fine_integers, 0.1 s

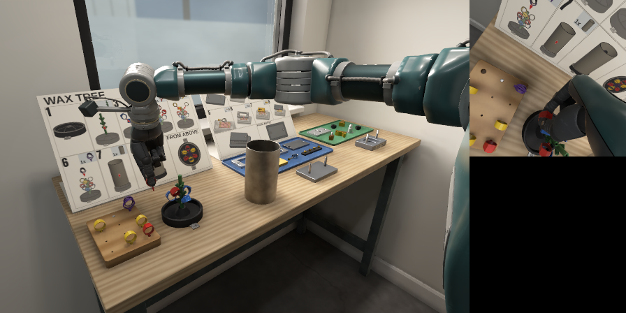R 635 -28 97, -44 11 -89, 82 -35 -45, 0, tips 15 40 123, 17 51 125, 7 45 63, -10 42 56, -22 41 51. Camera 142 304 414, 55 -73 -41, -79 -61 2
63544,-2798,9656,-22912,-15426,4407,0,1524,3954,12335,1694,5063,12470,658,4535,6264,-1039,4243,5600,-2193,4145,5074

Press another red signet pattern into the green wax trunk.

63249,-5974,10372,-21622,-14698,5842,0,1616,5038,11944,1886,3976,12028,657,4505,6316,-1021,4226,5618,-2165,4178,5082
